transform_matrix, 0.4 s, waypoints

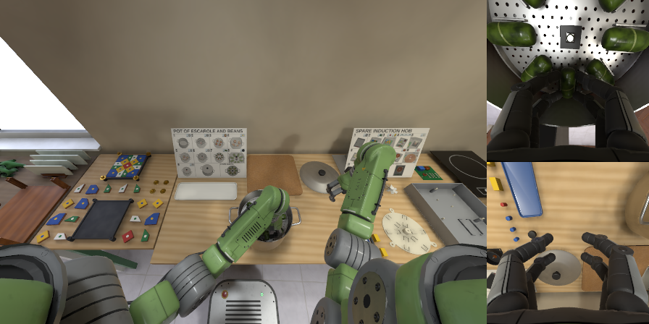R 455 -413 202, 0 0 -100, 0 100 0, 43, tips 18 -30 146, 18 30 146, -18 30 146, -18 -30 146. L 331 -98 113, -8 -1 -100, 6 -100 0, 20, tips 19 17 146, 18 -18 146, -18 -17 147, -18 16 146. Base. Head 0 49. Camera 110 -2 826, 65 0 -76, 0 -100 0
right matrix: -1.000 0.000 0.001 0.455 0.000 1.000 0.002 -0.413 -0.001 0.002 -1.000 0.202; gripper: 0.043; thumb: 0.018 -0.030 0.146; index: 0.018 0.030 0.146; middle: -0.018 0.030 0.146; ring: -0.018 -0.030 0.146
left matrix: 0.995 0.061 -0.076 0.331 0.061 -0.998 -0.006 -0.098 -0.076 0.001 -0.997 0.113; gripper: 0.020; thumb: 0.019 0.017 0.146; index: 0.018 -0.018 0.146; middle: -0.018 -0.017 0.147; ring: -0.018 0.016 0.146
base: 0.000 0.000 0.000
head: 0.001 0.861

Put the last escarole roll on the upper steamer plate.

right gripper: 0.044
left matrix: 0.996 0.052 -0.077 0.328 0.052 -0.999 -0.004 -0.097 -0.077 0.000 -0.997 0.113; gripper: 0.004; thumb: 0.019 0.015 0.145; index: 0.018 -0.016 0.145; middle: -0.018 -0.014 0.146; ring: -0.018 0.014 0.145
head: -0.002 0.861
